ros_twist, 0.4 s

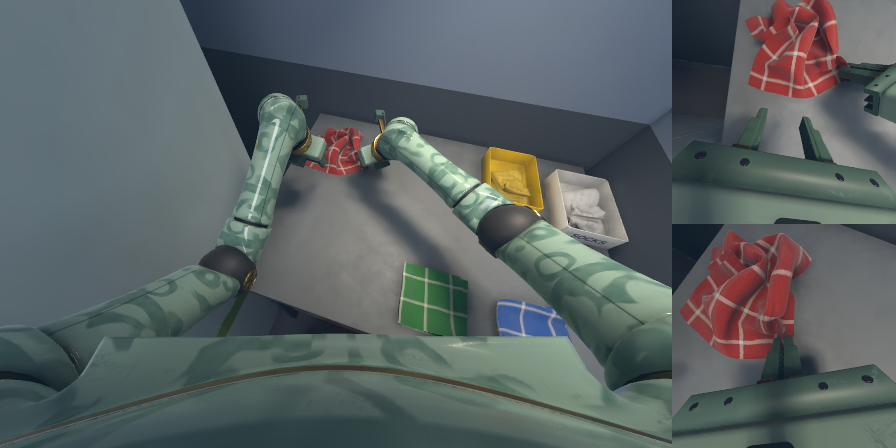R 666 -93 828, 52 24 -82, 43 -90 1, 3. L 597 61 897, 42 -18 -89, -40 -92 0, 46. Base. Head 0 60. Camera 137 -1 1345, 50 0 -87, 0 -100 0

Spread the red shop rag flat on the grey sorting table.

right_twist: {linear: {x: -0.089, y: -0.122, z: 0.005}, angular: {x: -0.03, y: 0.09, z: -0.41}}
right_gripper: {position: 0.000}
left_twist: {linear: {x: 0.028, y: -0.043, z: -0.014}, angular: {x: 0.02, y: 0.03, z: -0.04}}
left_gripper: {position: 0.045}
cmd_vel: {linear: {x: 0.000, y: 0.000}, angular: {z: 0.000}}
head: {pan: 0.00, tilt: 0.00}
